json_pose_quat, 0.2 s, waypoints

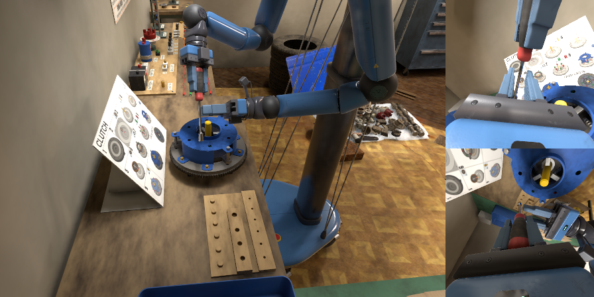R 440 147 307, 0 64 -77, -82 -44 -37, 30. L 424 190 251, 98 16 9, 18 -76 -63, 24. Base. Camera 458 990 742, -9 -78 -63, -99 10 1
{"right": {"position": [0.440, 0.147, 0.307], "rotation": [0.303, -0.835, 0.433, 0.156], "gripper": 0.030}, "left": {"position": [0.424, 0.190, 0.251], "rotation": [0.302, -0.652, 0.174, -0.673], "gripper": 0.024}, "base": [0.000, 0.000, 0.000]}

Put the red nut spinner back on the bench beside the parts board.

{"right": {"rotation": [0.304, -0.834, 0.432, 0.156], "gripper": 0.000}, "left": {"position": [0.436, 0.192, 0.252], "rotation": [0.301, -0.653, 0.174, -0.673]}}
